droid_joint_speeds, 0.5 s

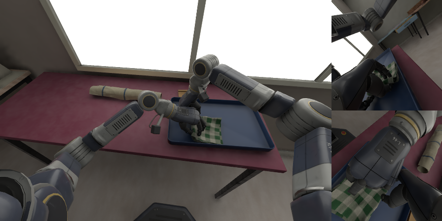R joints 17 84 -80 69 86 -90 -40, 519 -70 812, 1 -47 -88, -2 88 -47, 17, tips 15 30 124, 25 64 126, 7 62 125, -10 42 60, -22 40 54. L joints 28 50 -67 94 86 -63 -42, 431 -72 812, 1 -38 -93, -2 93 -38, 16, tips 15 -30 124, 24 -60 127, 7 -63 125, -10 -41 61, -22 -40 55. Torso joints 426. Base. Camera 112 9 1285, 66 8 -74, 12 -99 0

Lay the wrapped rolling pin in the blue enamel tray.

[-0.06, 0.02, 0.02, -0.03, 0.00, -0.02, 0.03, 0.50, -0.001, -0.003, 0.001, -0.003, 0.006, 0.001, -0.004, 0.008, 0.000, 0.000, -0.002, 0.003, 0.000, 0.001, 0.004, 0.06, 0.00, 0.02, 0.04, 0.03, -0.05, -0.01, 0.50, 0.000, 0.003, 0.001, 0.000, -0.011, 0.000, 0.002, -0.011, 0.001, 0.000, 0.000, 0.004, -0.001, 0.000, 0.005, 0.000, 0.000, 0.000, 0.000]
